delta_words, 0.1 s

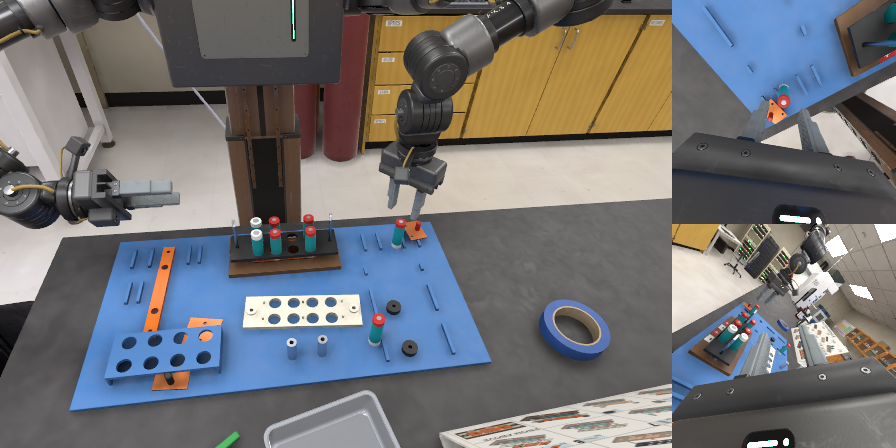R -250 448 532, 99 0 15, 7 -87 -50, 41. L 159 545 630, 0 100 0, -80 0 60, 41. Base. Camera 662, 3 69 73, 100 -5 0

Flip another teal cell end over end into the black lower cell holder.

R right 0 tipaway 0 L down 21 tipaway 0 B500500500
